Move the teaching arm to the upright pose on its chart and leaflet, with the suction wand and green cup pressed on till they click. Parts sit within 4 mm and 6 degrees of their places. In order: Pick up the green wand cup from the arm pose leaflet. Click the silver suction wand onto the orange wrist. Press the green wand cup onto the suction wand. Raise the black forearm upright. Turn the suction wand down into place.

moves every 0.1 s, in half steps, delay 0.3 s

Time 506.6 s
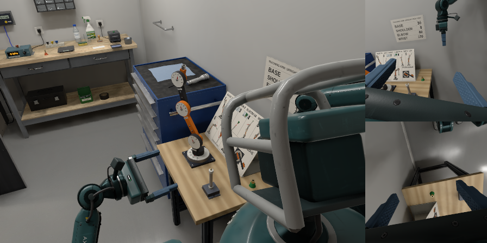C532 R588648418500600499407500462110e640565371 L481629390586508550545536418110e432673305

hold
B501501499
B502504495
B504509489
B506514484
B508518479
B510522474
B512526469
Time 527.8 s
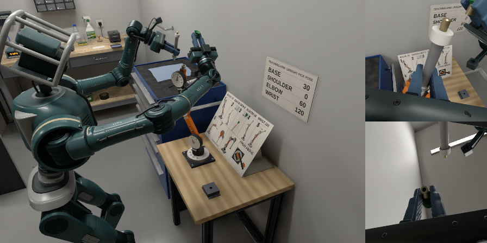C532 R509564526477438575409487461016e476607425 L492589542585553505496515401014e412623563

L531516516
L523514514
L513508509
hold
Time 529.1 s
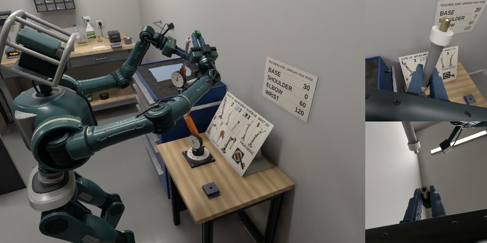C532 R509564526477438575409487461016e476607426 L503597548584554505496515401014e412626562

L498506501
L498506501
L498508501
L497510499
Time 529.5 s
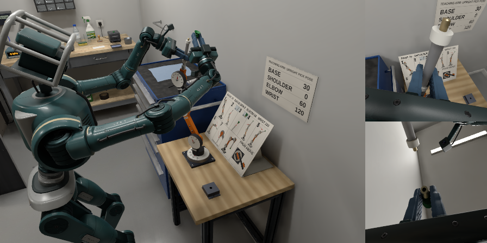C532 R509564526477438575409487461016e476607426 L502598548584554505496515401014e412627563

L498512501
L498512501
L498510501
L498508501
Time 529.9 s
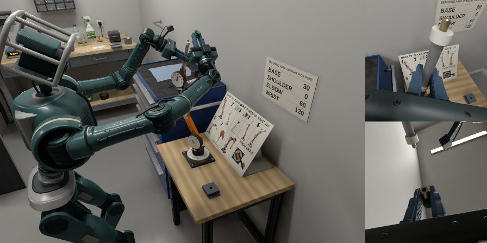C532 R509564526477438575409487461016e476607426 L502599549584554505496515401014e411628563

hold
hold
L498508501
L498510501
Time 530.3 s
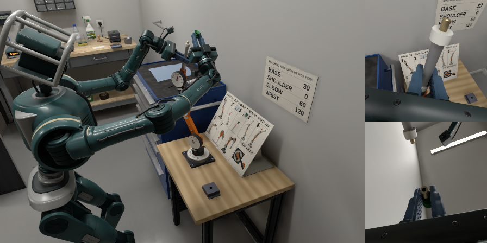C532 R509564526477438575409487461016e476607426 L502601549584554505496515401014e411630564

L497516502
L498520501
L498522501
L502524499
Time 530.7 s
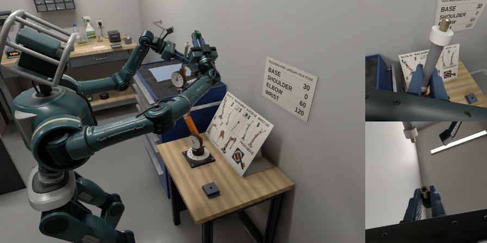C532 R509564526477438575409487461016e476607426 L501601549585553505496515401014e410630564

hold
hold
L503524498
L503526498
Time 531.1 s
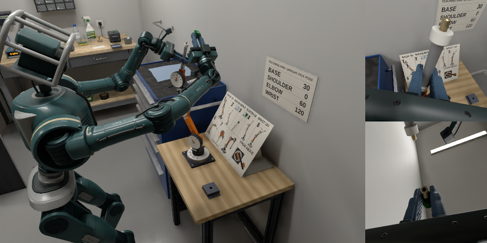C532 R509564526477438575409487461016e476607426 L500602549585552505497516401014e409631565

hold
L505526497
L505526497
hold
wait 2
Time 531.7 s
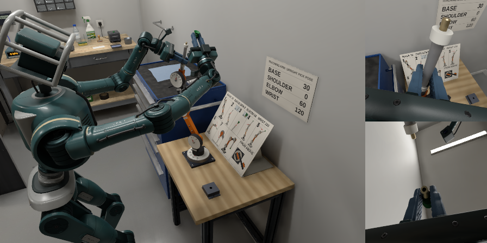C532 R509564526477438575409487461016e476607426 L500602550585552506497516401014e409631565

L508518495
L508512495e508506490
L510506494
L510498494
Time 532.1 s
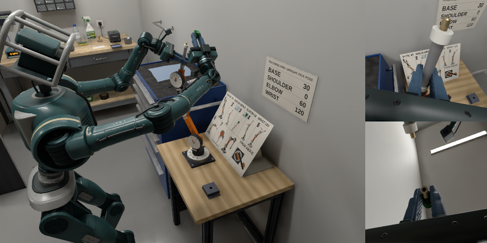C532 R509564526477438575409487461016e476607426 L500603550585553506497516401014e409631565

L507494493
L506490494
hold
hold
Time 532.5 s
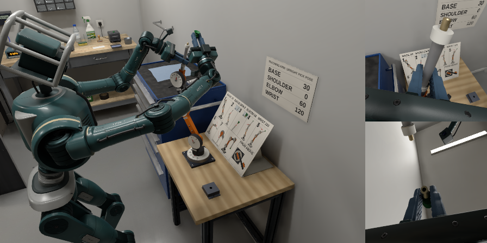C532 R509564526477438575409487461016e476607426 L501603549584554506496516401014e410631564

hold
hold
R492506517 L498498501
R486510537501500502500 L498502501
R480516555
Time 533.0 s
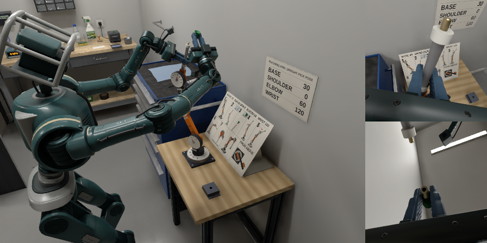C532 R509564526477438575409487461016e476607426 L502602549584554505496516401014e411630563

R478516559502498503500
R478516556
R483514548
R487510536
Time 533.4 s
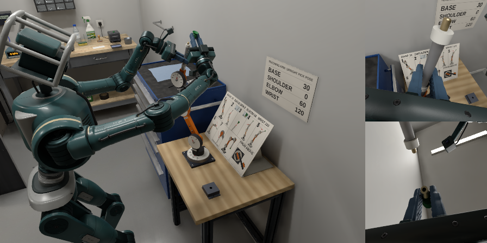C532 R507566533477438575409487461016e475608431 L502602549584553505496515401014e411631563

R491506527501500502500
R495504515
hold
hold
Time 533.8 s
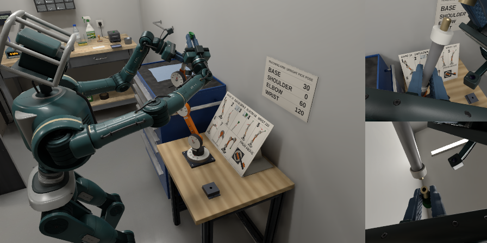C532 R503569543477437574409486460016e471611442 L501602549584553505496515401014e411631563

hold
hold
R498504504499500498500
R496508505
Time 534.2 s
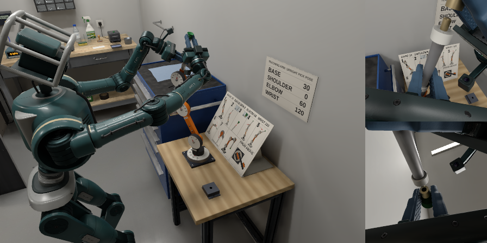C532 R502569545478436574409486460020e470611444 L501602549584553505496515401014e411631563

R496510505
R497508502
R498506501
R498506501
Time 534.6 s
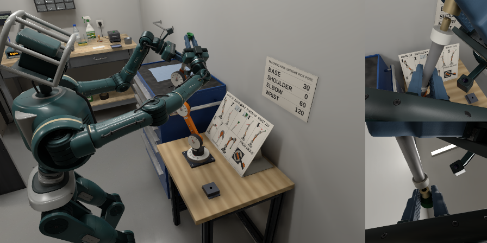C532 R502571545477437574409486460021e470612445 L501602549584553505496515401014e411631563

R499506503
R499508503
R498510501
R498508501
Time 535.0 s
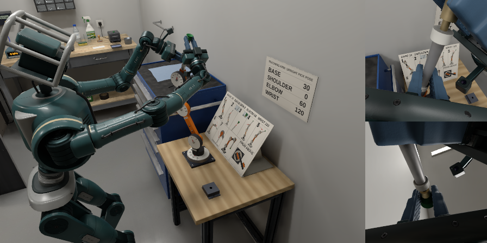C532 R501571546477437574409486460021e470612444 L501602549584553505496515401014e411631563

R498508501
R498510501
R498508501
hold
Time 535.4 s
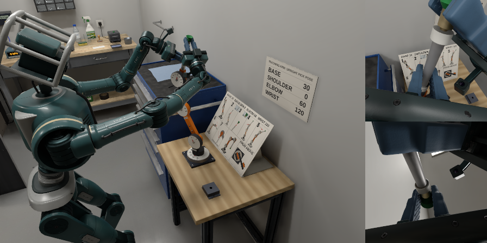C532 R501573546477437574409486460021e470613444 L501602549584553505496515401014e411631563

R499508503
hold
hold
R499510503497500499500
R499512503 L500502500
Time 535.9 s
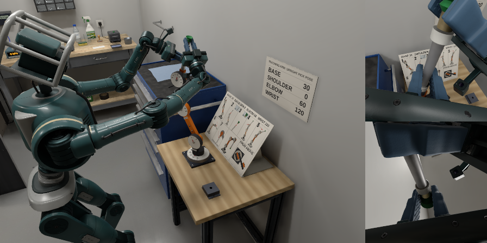C532 R501573546477436574409486460021e470613444 L501602549584553505496515401014e411631563

R498514504
R498518504 L502500499
R498520504 L502498499
R498522504
